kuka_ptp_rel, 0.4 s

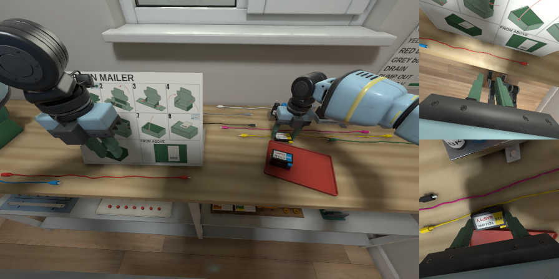R joints 123 33 -101 65 95 -81 34, 647 -276 26, -1 -1 -100, -5 -100 1, 67. L joints 144 57 -96 123 105 -93 68, 427 246 176, 1 -1 -100, 3 -100 1, 26. Torso joints 316. Base. Camera 222 3 455, 67 3 -74, 4 -100 0

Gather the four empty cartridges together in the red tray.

R: PTP_REL {A1 6.73, A2 4.58, A3 -1.26, A4 12.24, A5 2.42, A6 -3.09, A7 10.91}
R: GRIP(59.2)
L: PTP_REL {A1 0.18, A2 -0.10, A3 0.12, A4 -0.09, A5 0.17, A6 -0.15, A7 0.04}
SET_torso({t1 -1.4})
